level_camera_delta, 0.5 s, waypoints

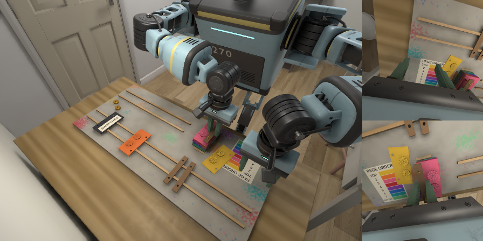R 104 481 417, -1 100 0, -79 -1 61, 16. L 192 457 241, -1 100 -1, -79 0 62, 65. Base. Camera 561, -1 72 70, 100 2 0

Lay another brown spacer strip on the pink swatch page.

R499503500495500493495 L500500500 B500500500
